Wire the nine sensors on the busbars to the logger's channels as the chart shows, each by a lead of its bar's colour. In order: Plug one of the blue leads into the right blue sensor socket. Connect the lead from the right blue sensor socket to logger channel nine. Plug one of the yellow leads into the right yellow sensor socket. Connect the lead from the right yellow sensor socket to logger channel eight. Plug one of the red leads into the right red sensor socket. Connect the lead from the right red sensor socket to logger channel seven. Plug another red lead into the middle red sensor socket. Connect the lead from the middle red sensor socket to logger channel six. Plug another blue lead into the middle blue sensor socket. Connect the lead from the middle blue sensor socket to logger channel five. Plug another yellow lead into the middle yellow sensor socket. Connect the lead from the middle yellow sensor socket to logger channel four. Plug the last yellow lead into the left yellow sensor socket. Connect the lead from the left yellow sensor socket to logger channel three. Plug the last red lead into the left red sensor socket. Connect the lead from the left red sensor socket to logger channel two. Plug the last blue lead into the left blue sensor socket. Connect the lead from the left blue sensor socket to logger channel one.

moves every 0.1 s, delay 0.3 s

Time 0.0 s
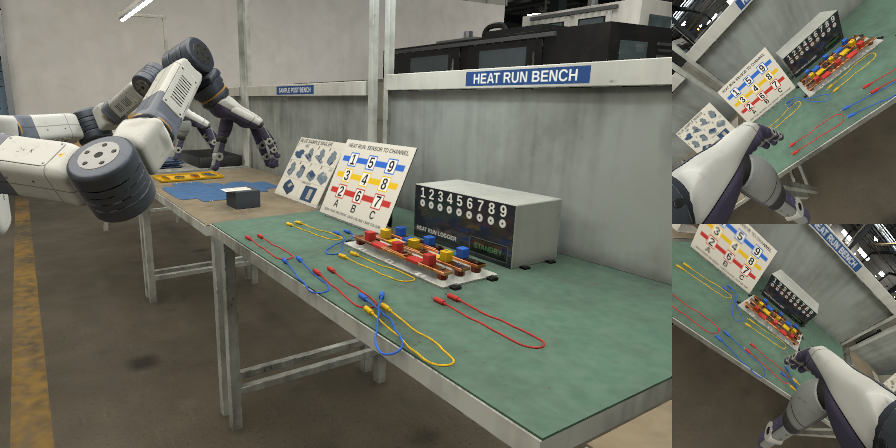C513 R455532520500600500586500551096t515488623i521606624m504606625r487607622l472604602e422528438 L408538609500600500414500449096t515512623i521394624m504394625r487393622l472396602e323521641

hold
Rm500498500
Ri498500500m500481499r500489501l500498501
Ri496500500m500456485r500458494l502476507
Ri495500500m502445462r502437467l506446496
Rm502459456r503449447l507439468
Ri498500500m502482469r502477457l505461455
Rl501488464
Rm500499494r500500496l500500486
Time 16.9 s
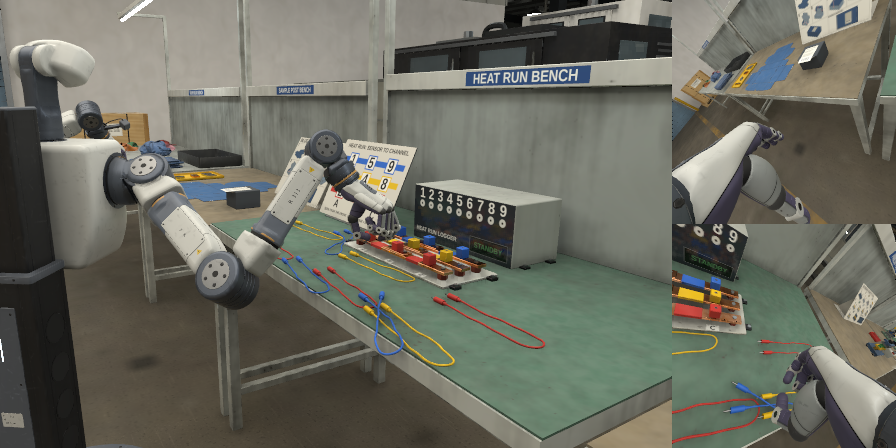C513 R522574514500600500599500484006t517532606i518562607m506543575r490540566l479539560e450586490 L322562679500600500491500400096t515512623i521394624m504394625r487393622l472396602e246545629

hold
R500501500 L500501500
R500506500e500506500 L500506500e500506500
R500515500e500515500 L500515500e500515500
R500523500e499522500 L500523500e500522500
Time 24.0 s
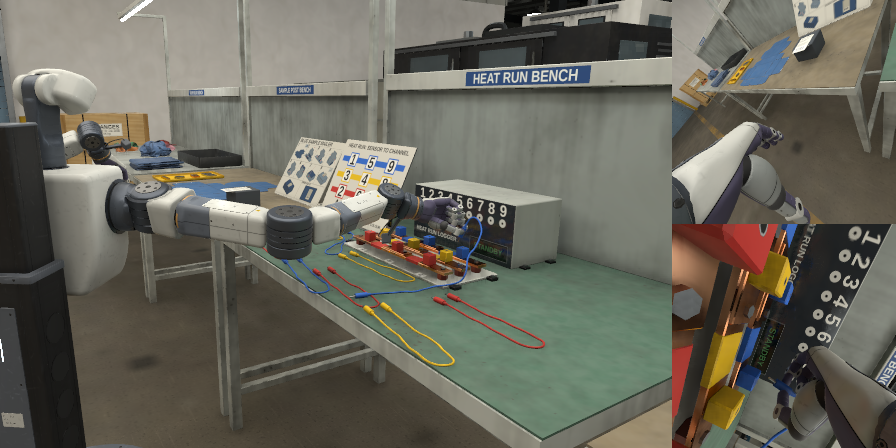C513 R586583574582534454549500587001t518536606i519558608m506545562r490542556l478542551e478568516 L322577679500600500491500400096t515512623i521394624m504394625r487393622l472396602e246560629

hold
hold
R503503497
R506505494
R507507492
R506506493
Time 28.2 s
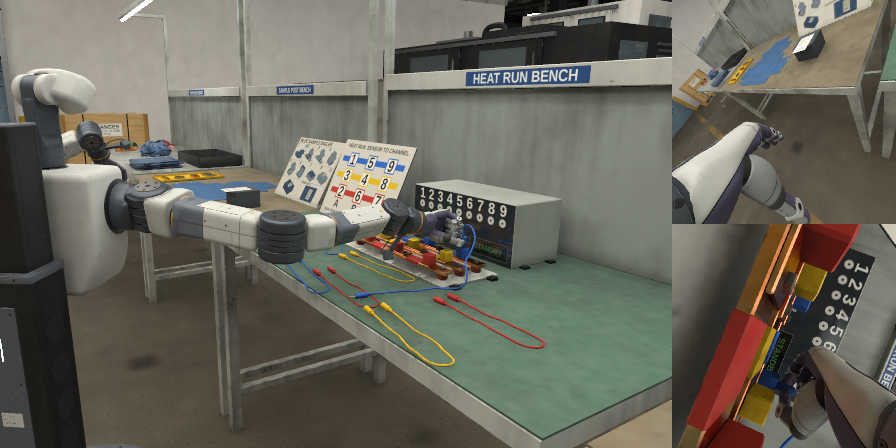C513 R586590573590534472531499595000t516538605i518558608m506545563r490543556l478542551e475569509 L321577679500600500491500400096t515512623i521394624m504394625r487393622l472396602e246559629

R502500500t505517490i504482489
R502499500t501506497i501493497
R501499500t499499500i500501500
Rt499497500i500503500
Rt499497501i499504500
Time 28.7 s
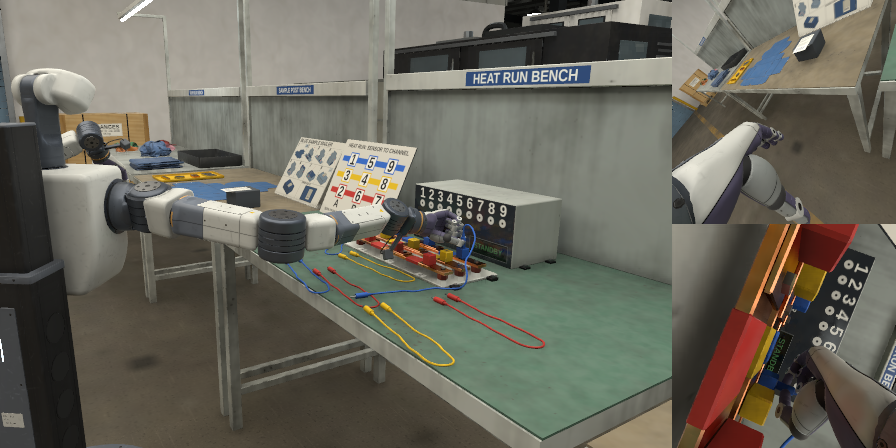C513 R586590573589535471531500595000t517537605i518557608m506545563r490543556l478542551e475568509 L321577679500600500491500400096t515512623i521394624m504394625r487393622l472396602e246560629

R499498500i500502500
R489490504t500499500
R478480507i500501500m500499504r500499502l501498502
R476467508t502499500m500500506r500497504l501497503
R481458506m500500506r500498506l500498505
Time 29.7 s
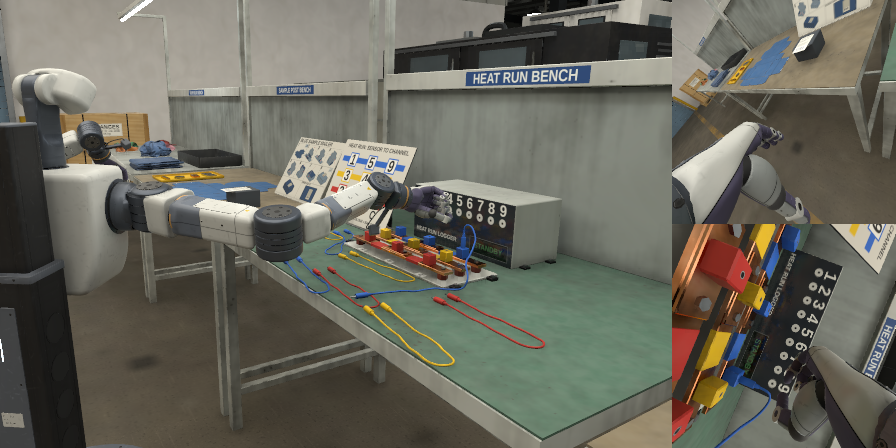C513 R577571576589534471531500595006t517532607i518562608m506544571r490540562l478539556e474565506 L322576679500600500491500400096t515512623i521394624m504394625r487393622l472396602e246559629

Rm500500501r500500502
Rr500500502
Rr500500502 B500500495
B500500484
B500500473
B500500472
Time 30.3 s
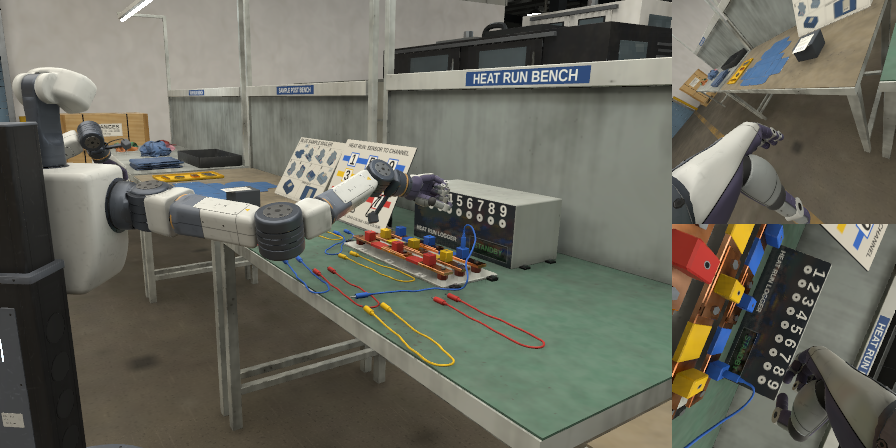C513 R577567576589534471531500595006t517532606i518562608m506543574r490540565l479539559e474565506 L322577679500600500491500400096t515512623i521394624m504394625r487393622l472396602e246559630

B500500484
hold
hold
hold
hold
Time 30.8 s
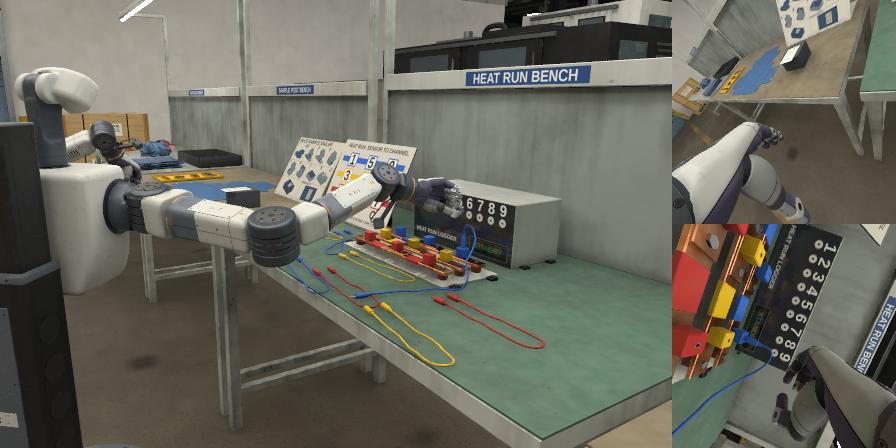C513 R580568558587535465537500593006t517532606i518563608m506543574r490540566l479539559e472565497 L333576680500600500484500401096t515512623i521394624m504394625r487393622l472396602e253559636

hold
hold
hold
R487506490500497509500
R475511480500494519500
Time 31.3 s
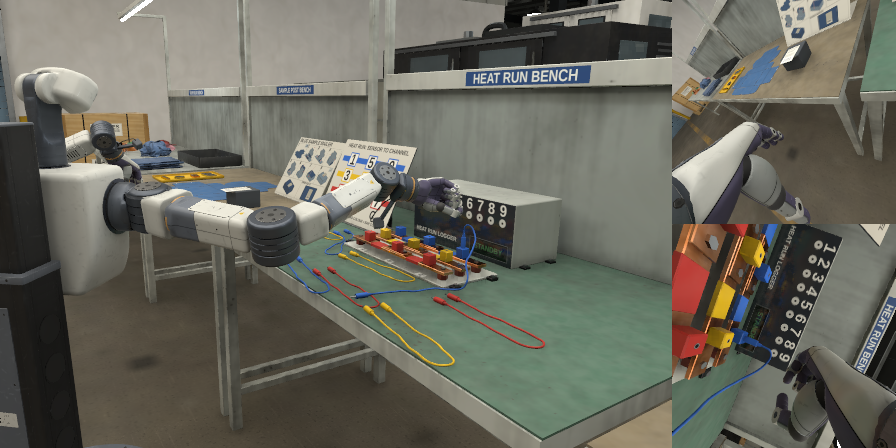C513 R579567559587534465537500593006t517532606i518563608m506543574r490540566l479539559e472565497 L332577680500600500484500401096t515512623i521394624m504394625r487393622l472396602e253559636

R467513474500492526500e487496480
R466513476500490530500
R468514478500489532500
R471513479500489533500
R472512480501489532500
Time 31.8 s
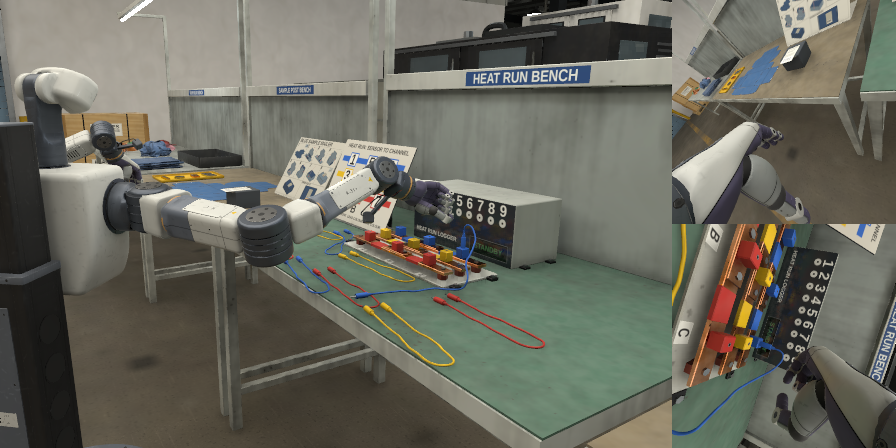C513 R569572551578556472528509595006t517532606i518563608m506543574r490540566l479539559e467563490 L332576680500600500484500401096t515512623i521394624m504394625r487393622l472396602e253559636

R472512481501489532500
R473512481500490532500
R473512481500489533500
R472513481500489533500
R472513480500490533500
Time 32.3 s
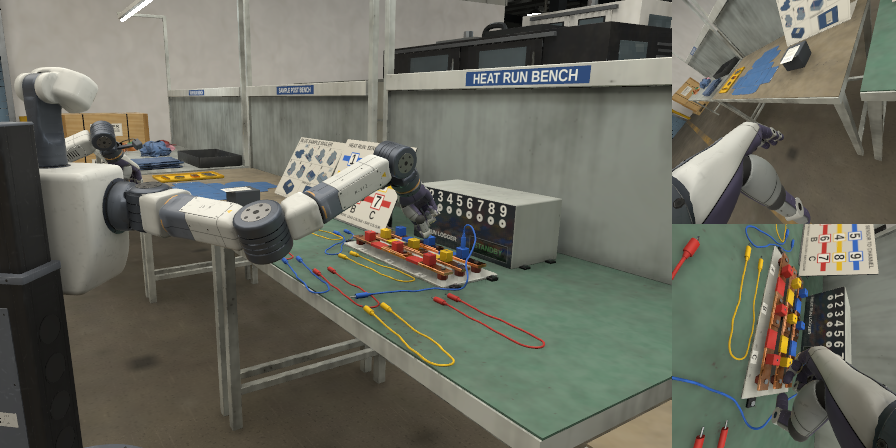C513 R553580541540590484502517599006t517532606i518563608m506543574r490540566l479539559e470560493 L332577680500600500484500401096t515512623i521394624m504394625r487393622l472396602e253559636

R470514479499490532500e513491523
R470515480499490531500e511486522
R477513484499492523500e507483516
R486508490500495514500e504483511
R490506493500497509500e502485507
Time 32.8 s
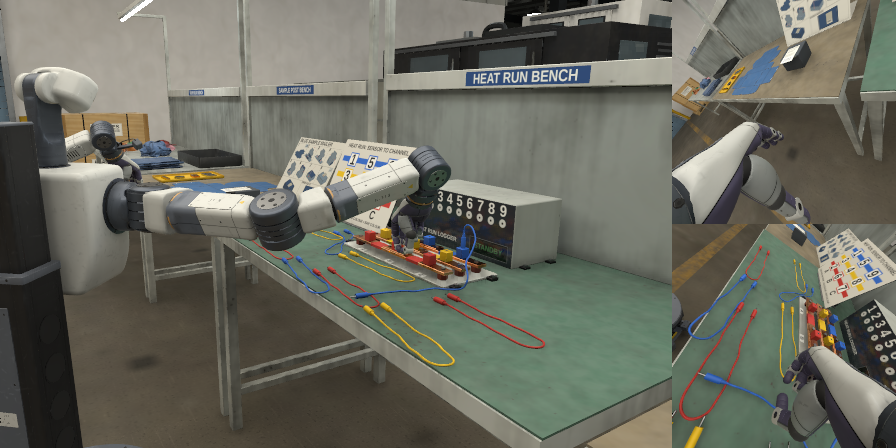C513 R538587532494599486477512597006t517532606i518563608m506543574r490540566l479539559e474557501 L332577680500600500484500401096t515512623i521394624m504394625r487393622l472396602e253559636

R491506494500498508500e502485508
R491507494500497508500e503484512
R491507494500497508500e503482517
R491509494500498507500e504485517
R490516493500499507500e503496510
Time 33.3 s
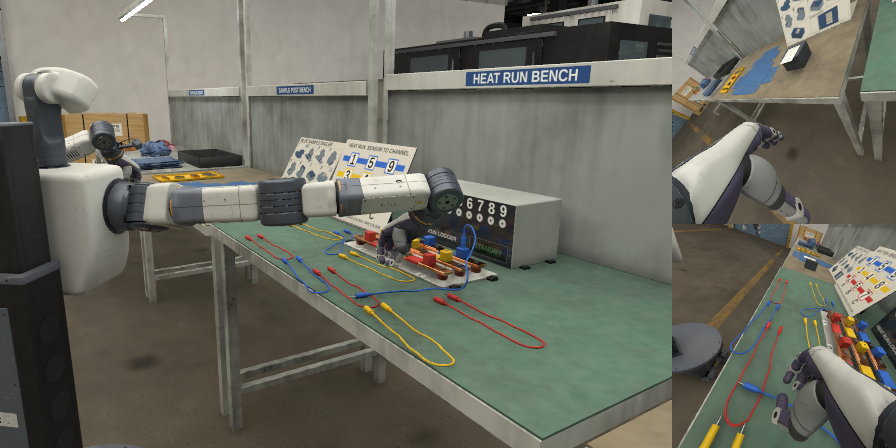C513 R529591526468593484466504594006t517532606i518563608m506543574r490540566l479539559e477547508 L332577680500600500484500401096t515512623i521394624m504394625r487393622l472396602e253559636

R490520494500499506500e503505502
R494514497500499504500e501506499
Re499503499
hold
hold
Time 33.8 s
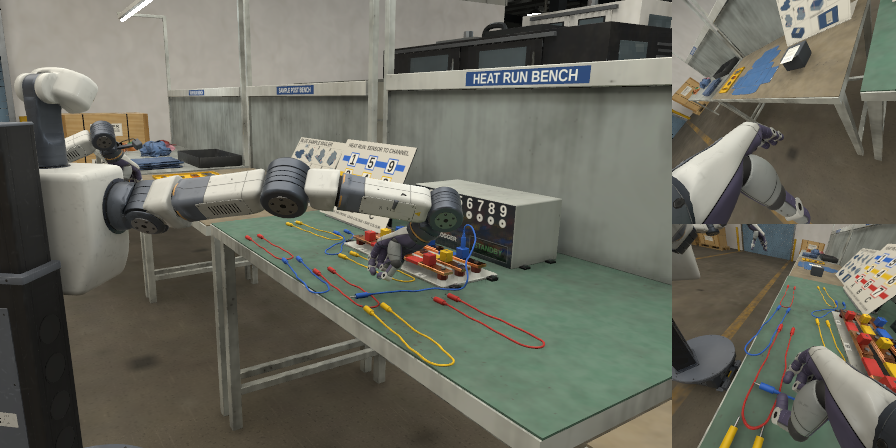C513 R523598523457589482462500593006t517532606i518563608m506543574r490540566l479539559e478545512 L332577680500600500484500401096t515512623i521394624m504394625r487393622l472396602e253559636

hold
hold
hold
R495506502500501500500
R490514504500502500500e492495482
R487519505500503500500e491498477
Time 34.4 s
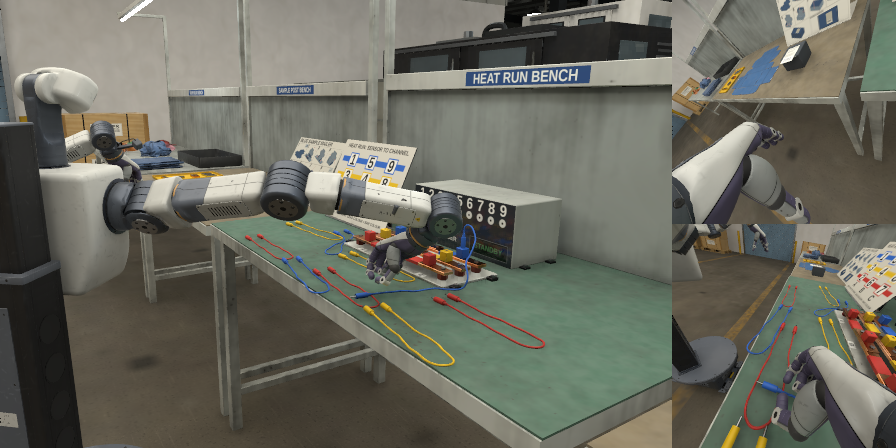C513 R523599523457589482462500593006t517532606i518563608m506543574r490540566l479539559e478545512 L332577680500600500484500401096t515512623i521394624m504394625r487393622l472396602e253559636

R490519504e493503482
R494517502e496506489
R498514502e499508495
R500508501
hold
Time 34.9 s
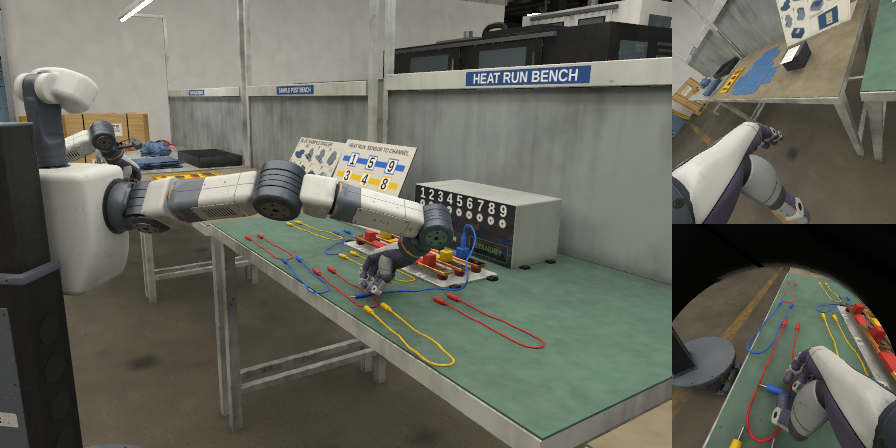C513 R519605524456588483465500594006t517532606i518563608m506543574r490540566l479539559e475544505 L332576680500600500484500401096t515512623i521394624m504394625r487393622l472396602e253559636

R500502500
hold
hold
Rt500505500i500495500
hold
hold
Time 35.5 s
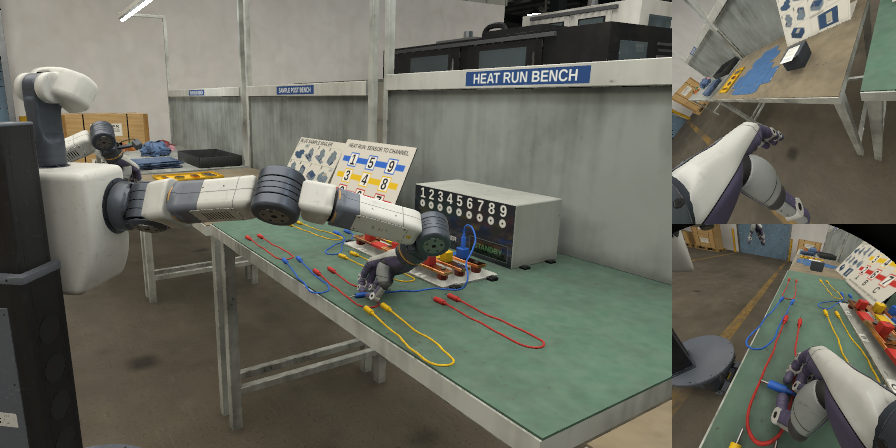C513 R518609525457589484465500594006t517532606i518562608m506543574r490540566l479539559e474546503 L332577680500600500484500401096t515512623i521394624m504394625r487393622l472396602e253559636

Rt500498500i500500501
Rt500500499i500498499m500500499r500500499
Rt500503498i501496498m500500497r500500497l501500498
R500502499500500500500
Rt500505498i501496498m500500497r500500497l501501497
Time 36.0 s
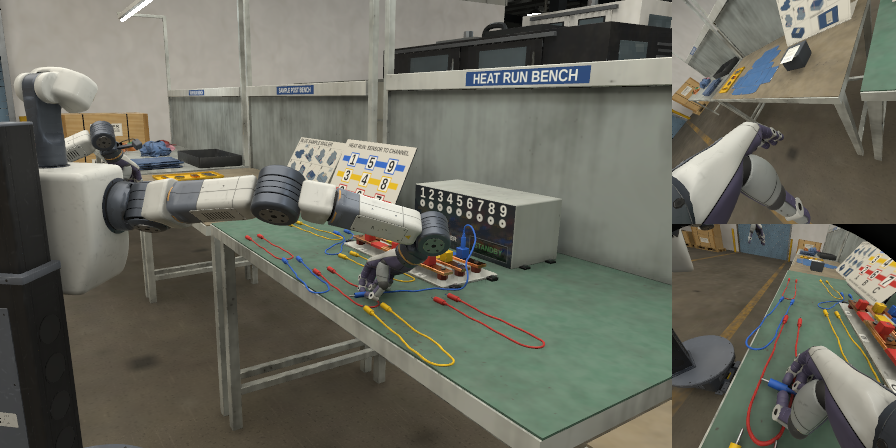C513 R518609525457589484465500594002t518534606i518559608m506543574r490540566l479539559e474546503 L332577680500600500484500401096t515512623i521394624m504394625r487393622l472396602e253559636

R500501500i500496499m500500497r500500497
Rt500504499m500500497l501500498
Rm500500497r500500497l500500498
R501498500i501496499m500500497l500500498e499503498
R503484502497502500500e498500496
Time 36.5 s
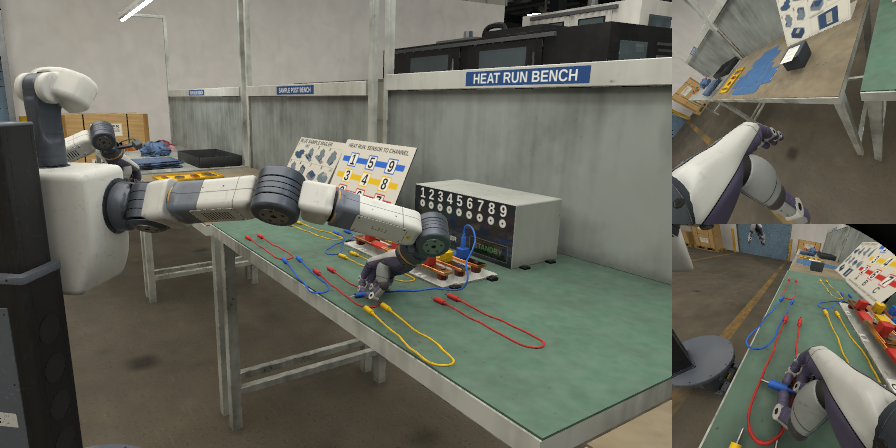C513 R518609525457589484465500594000t518535605i519557607m506543569r490540562l479540556e474546503 L332577680500600500484500401096t515512623i521394624m504394625r487393622l472396602e253559636

R506467503492505501500m500500497r500501497l500501498e497494499
R510458506484509501500t500502499i500498499m500501498r500501498
R514459509477513501500m500501499r500501499
R518464512473517500500t501503499i500497499m500501501r500501500
R519469512473519498500m500500501
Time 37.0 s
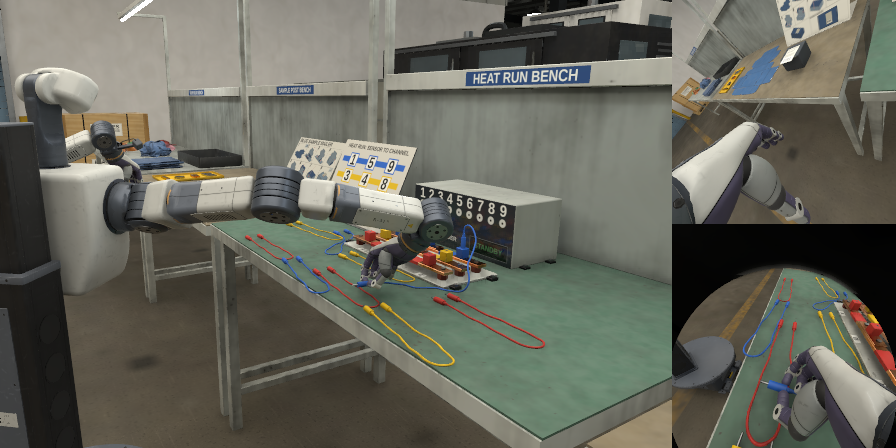C513 R521598526455586477472511595000t517535606i519557608m506544565r490541558l479540552e474544504 L332576680500600500484500401096t515512623i521394624m504394625r487393622l472396602e253559636

R518472511475519496500t501504499i501496498
R517473510476520494500m500500499r499501499l500501499
R518475511477521492500t501505498i501495497m500501498
R519478512479522490500r500501498
R520480512480522488500
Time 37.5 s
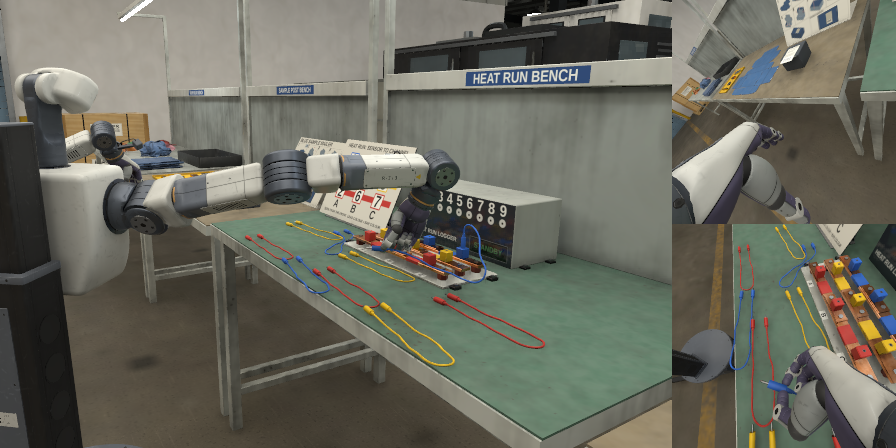C513 R529581531447573456504554584001t518535606i519557608m507544565r490542558l479541552e478538518 L332577680500600500484500401096t515512623i521394624m504394625r487393622l472396602e253559636

R521482512482523487500t501505498m500500499
R522485513484523486500
R523489513485523484500
R523491514487524483500t501504498i501496498
R523492514489524481500
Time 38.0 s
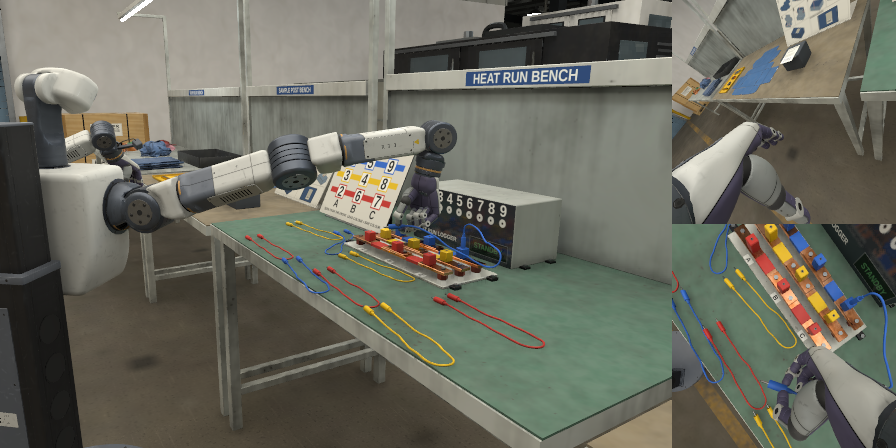C513 R540570537443569455547572552001t518535606i519557607m507545563r490543556l478542551e479533534 L332577680500600500484500401096t515512623i521394624m504394625r487393622l472396602e253559636

R523495514491524480500
R523497514493523479500m500500501e495482504
R524499514495523478500
R524499514497523477500t501505498i501495498
R523499514500522476500m500500499
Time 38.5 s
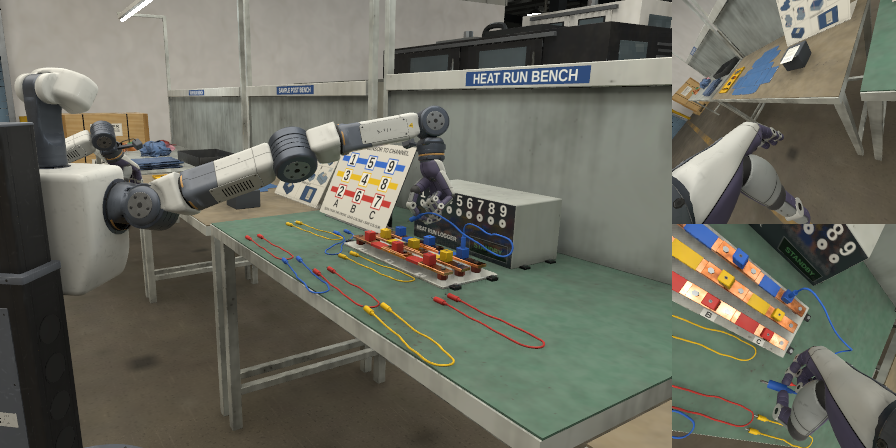C513 R550568544449578463580559515001t518535606i519557608m507545563r490543556l478542551e478530541 L332577680500600500484500401096t515512623i521394624m504394625r487393622l472396602e253559636

R523499514502522475500
R523499514504521475500i500495497
R523500515505520475500
R523501515507519475500e492487509
R524501515508518474500
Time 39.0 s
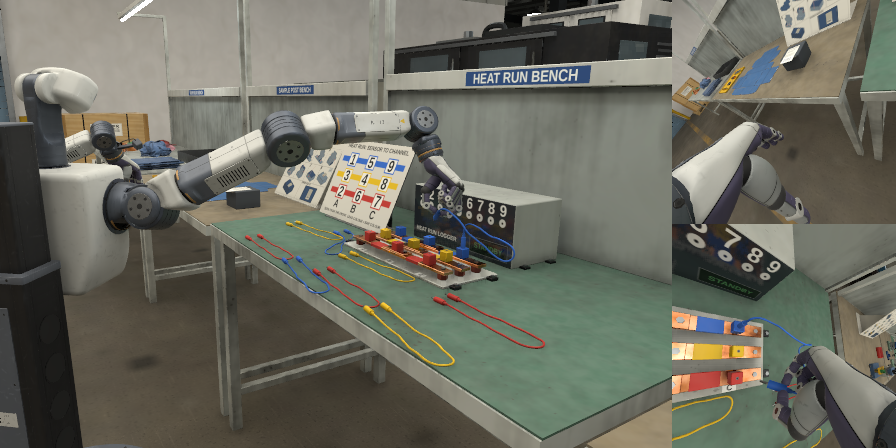C513 R564568552477595480595518474001t518535606i519557608m507545563r490543556l478542551e474520541 L332577680500600500484500401096t515512623i521394624m504394625r487393622l472396602e253559636

R524501516510517474500
R525502517512516474500
R526504517514515474500
R528505518515514474500i501496498
R529507519516513474500t501504498
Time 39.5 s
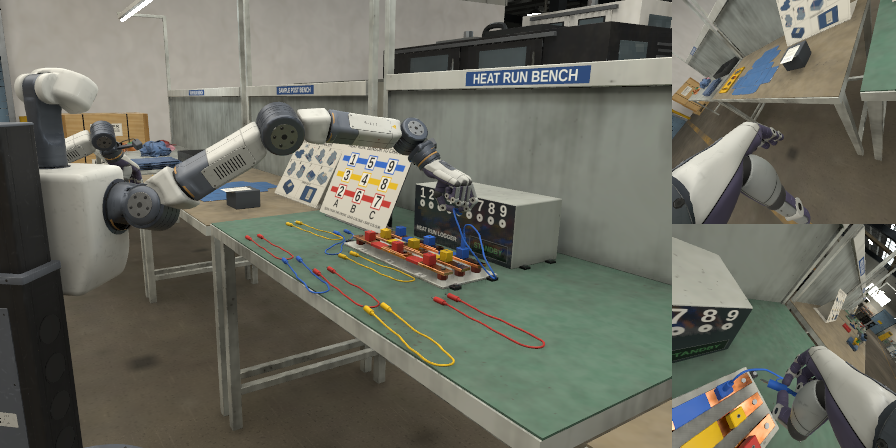C513 R578568561517598497582484445001t518535606i518557608m507545563r490543556l478542551e471516548 L332577680500600500484500401096t515512623i521394624m504394625r487393622l472396602e253559636

R529511519517511474500m500500501
R528518517517509476500e506529533
R525522515516507479500t500505498e507535530
R520524512512505484500i500495498
R514523509508503490500m500500499
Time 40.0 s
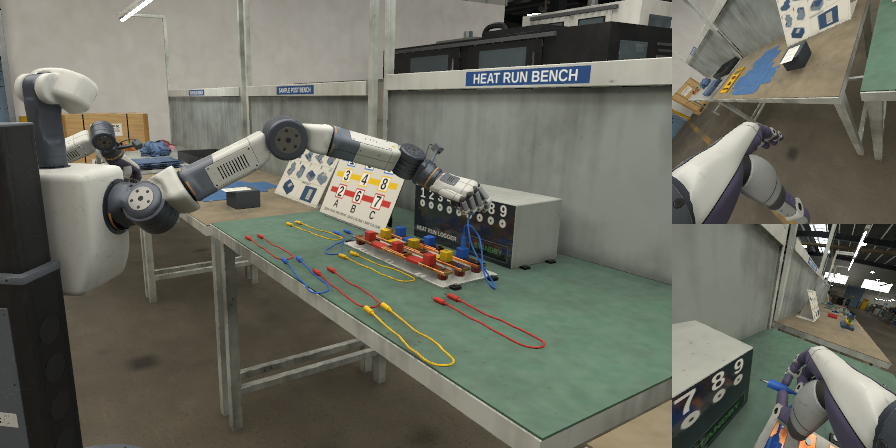C513 R593572571556582513560471425001t518535606i519557608m507545563r490543556l478542551e472522558 L332577680500600500484500401096t515512623i521394624m504394625r487393622l472396602e253559636

R508514504t501504498i501496498
Rt500503499i501497499m500500501
Rt500502499m500499502r500499502l500499501
Rm500499503r500499503l501499502
Rm500499503l501499503
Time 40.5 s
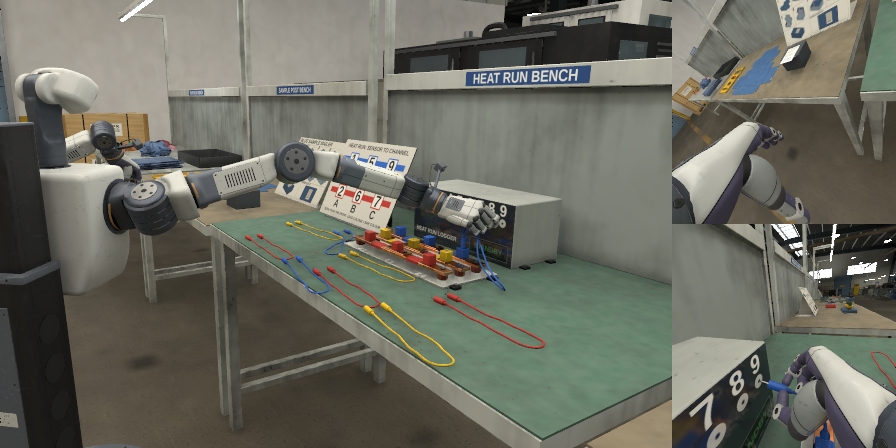C513 R601581576571567520549473418001t518535606i519557608m507545563r490543556l478542551e476539568 L332577680500600500484500401096t515512623i521394624m504394625r487393622l472396602e253559636

hold
R500500500500500499500
R500500500
hold
hold
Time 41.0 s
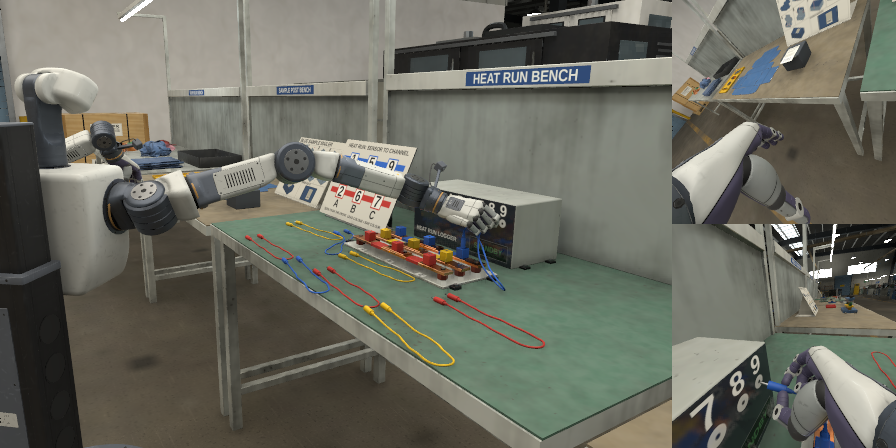C513 R601581576572567520549472417001t518535606i519557608m506544567r490542559l479540554e476538568 L332577680500600500484500401096t515512623i521394624m504394625r487393622l472396602e253559636

R504505499500503500500
R506508498501505499500
R507507498501504499500
R505503501
R503501502e504510493
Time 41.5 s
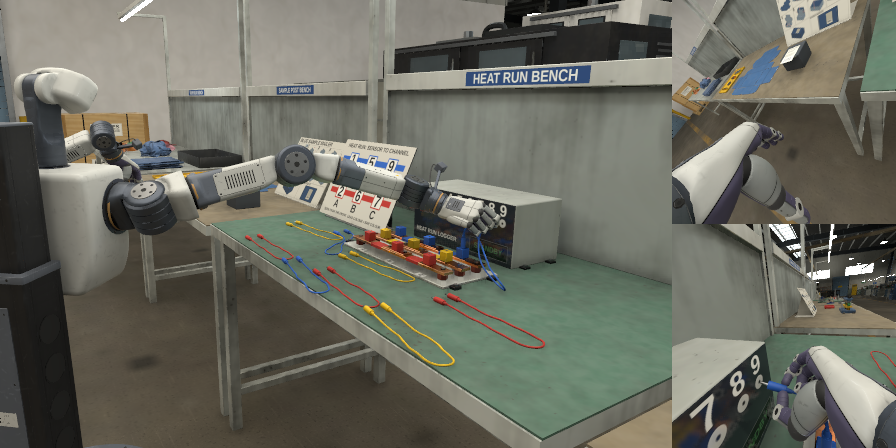C513 R602582575573566518546472416001t518535606i519557608m506544567r490542559l479540554e477543568 L332577680500600500484500401096t515512623i521394624m504394625r487393622l472396602e253559636

R502499503e504507491
R502497501e503504493
R501496501e502501497
R500496502t501503499m500500501r500500501e501499499
R500496502t501504499i500496498m500501500r499500500e500498501
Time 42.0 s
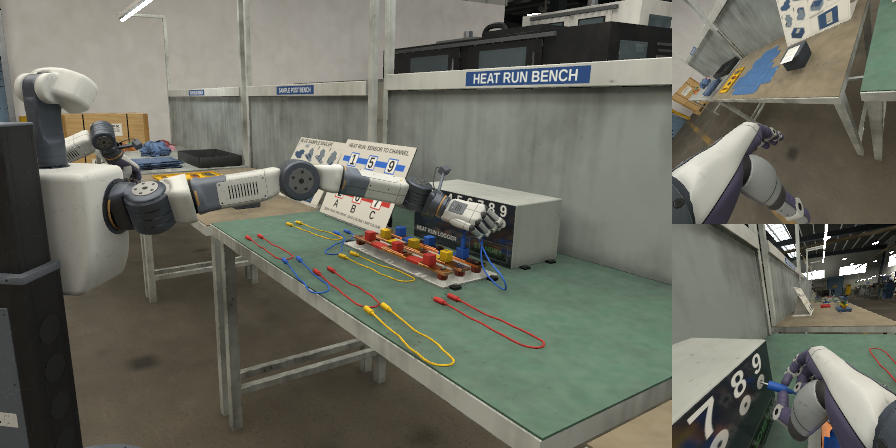C513 R604583576573566517545472415001t517535606i519557608m506544567r490542559l479540554e479548565 L332577680500600500484500401096t515512623i521394624m504394625r487393622l472396602e253559636

R500496502t501505498m500500499r499500499l500500499e501498501
R500496501i501495497m500500497r500501498l500501498
R500498501t501506498m500500497r500501498
Ri501494497r500501498l500501498
Rt501505498i500495497m500501498
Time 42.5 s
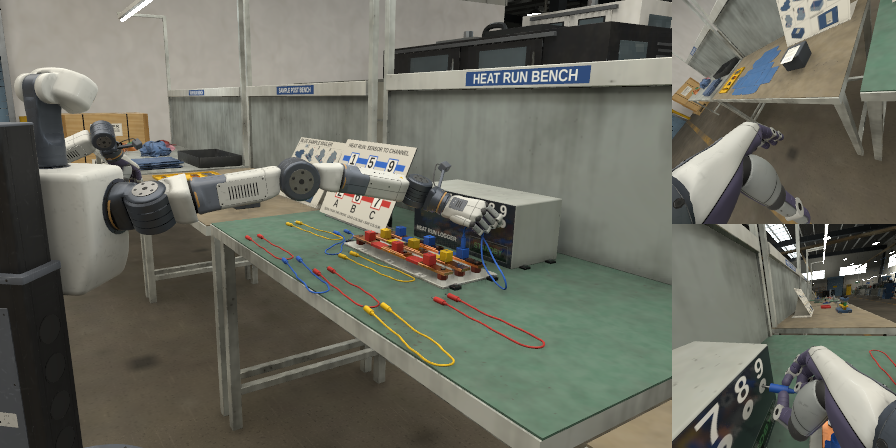C513 R604581576573566517545472415000t517535606i518557608m507544566r490542559l478541553e479547564 L332577680500600500484500401096t515512623i521394624m504394625r487393622l472396602e253559636

Rt502506497i501494497
Rr500500499
hold
R501500502501500498500t502512494i502489493m500500501r500500501l501500501
R503501503503499494500t503520488i504482487m500499502
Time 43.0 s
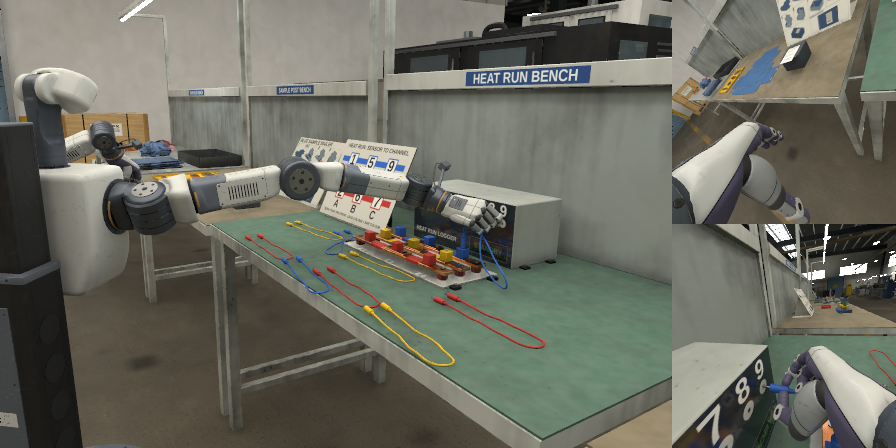C513 R604580576573566518545472415001t517535606i519557608m507545563r490543557l478542551e479547564 L332577680500600500484500401096t515512623i521394624m504394625r487393622l472396602e253559636

R504501504505497490500t504524484i505478483m500500501
R505501506506496489500r500500499l500500499
R505501506505496490500m500501499
R504501506503497490500m500500499
R504501505500498491500
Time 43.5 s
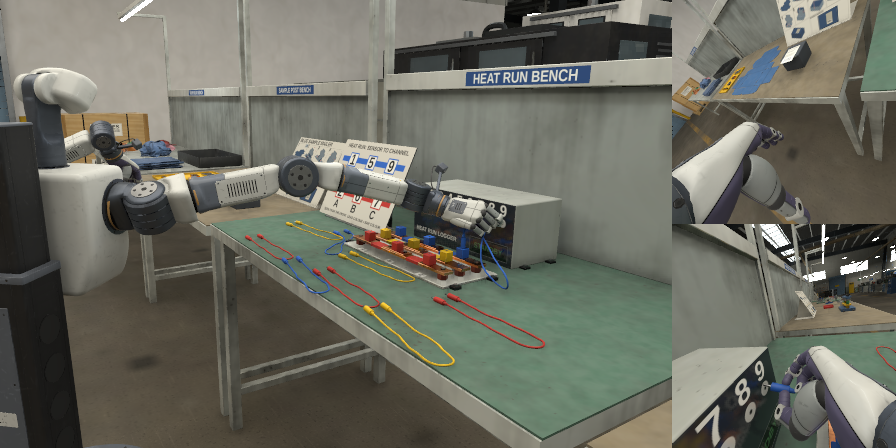C513 R605580577580556523544472415000t516537605i518557608m507545564r490543557l479542552e478545565 L332576680500600500484500401096t515512623i521394624m504394625r487393622l472396602e253559636

R504501505497499494500
R505501497492500496500
R503499501495499497500
R501499504
hold
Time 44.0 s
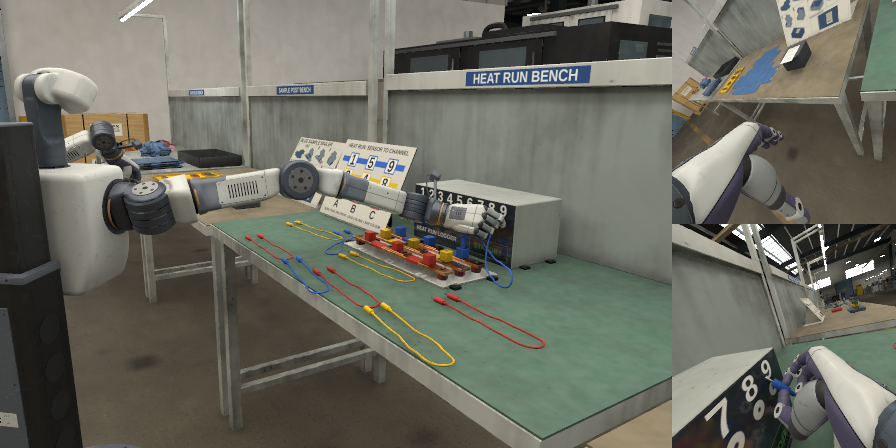C513 R607580578585546525543465417000t517537605i519557608m507545563r490543556l478542551e479549564 L332576680500600500484500401096t515512623i521394624m504394625r487393622l472396602e253559636

R500500503500500500500
hold
hold
R501501503
hold
R501500502
